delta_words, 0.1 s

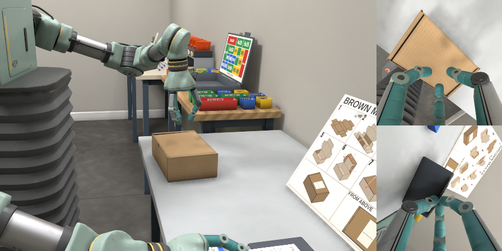R 105 399 535, 90 26 36, 25 -97 6, 2, tips 0 -10 147, 7 4 147, -7 5 148. L -11 321 1137, 10 99 0, 99 -10 -3, 32, tips 0 24 147, 21 -12 146, -21 -12 147. Base. Camera 478, 1 29 96, 100 -2 0

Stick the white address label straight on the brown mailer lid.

R down 1 tipaway 0 close 2t500512493i485491489m515490489 L right 0 open 1t500500500i500500500m500500500 B500500500
